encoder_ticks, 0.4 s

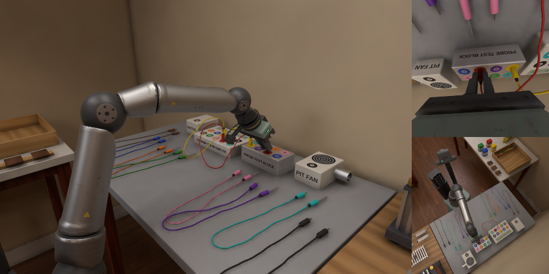R joints -17 19 -46 86 23 45 -16, 635 -191 84, 56 -18 -81, 31 95 0, 12. Torso joints 267. Base. Camera -184 -533 469, 75 54 -37, 57 -82 -3
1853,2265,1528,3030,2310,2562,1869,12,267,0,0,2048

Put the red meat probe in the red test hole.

1854,2266,1529,3026,2309,2571,1872,22,267,0,0,2048
